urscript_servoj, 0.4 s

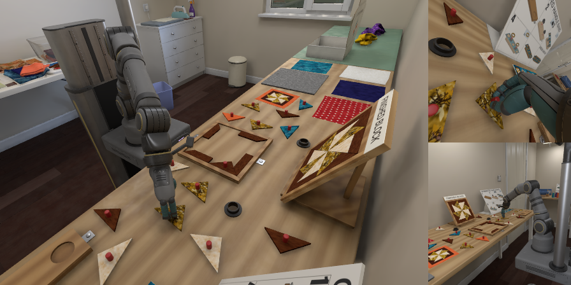R joints 17 17 -11 100 -18 29 32, 499 -250 21, 0 0 -100, 69 -73 0, 6, tips 13 30 104, 18 50 105, 3 47 105. Torso joints 357. Base. Camera 782 -443 462, -48 64 -60, 82 57 -5
servoj([0.3040, 0.2986, -0.1941, 1.7475, -0.3064, 0.5037, 0.5649])
rq_move(235)
set_thumb([0.013, 0.030, 0.104])
set_index([0.018, 0.050, 0.105])
set_middle([0.003, 0.047, 0.105])
set_torso([0.357])
set_base([0.000, 0.000, 0.0000])

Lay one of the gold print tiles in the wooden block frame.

servoj([0.3308, 0.2090, -0.1410, 1.7440, -0.2387, 0.5732, 0.4236])
rq_move(255)
set_thumb([0.013, 0.034, 0.104])
set_index([0.017, 0.048, 0.105])
set_middle([0.003, 0.045, 0.105])
